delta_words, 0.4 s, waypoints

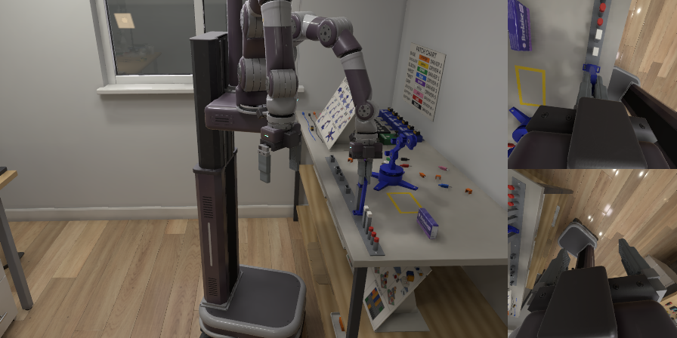R 65 435 923, 0 100 0, -75 0 -66, 94. L 355 580 1157, 1 97 -25, -100 0 -2, 9. Base. Camera 725, 0 42 91, 100 1 0

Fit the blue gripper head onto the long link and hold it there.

R right 0 L right 59 up 52 near 8 tipnear 1 tipleft 1 close 9 B500500500
